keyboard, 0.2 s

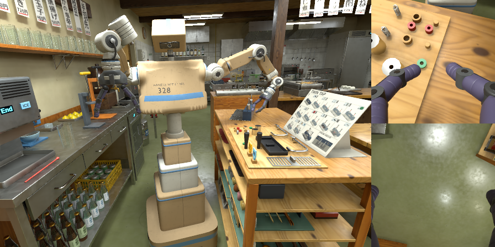R -253 156 671, 0 100 0, 97 0 24, 126, tips 0 -74 146, 0 74 147. L 466 320 1263, -64 75 -19, -29 -1 96, 30, tips 0 24 146, 0 -23 147. Base. Camera 1296, -1 30 95, 100 4 0

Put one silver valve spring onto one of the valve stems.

L> a7 f8 s25 q3
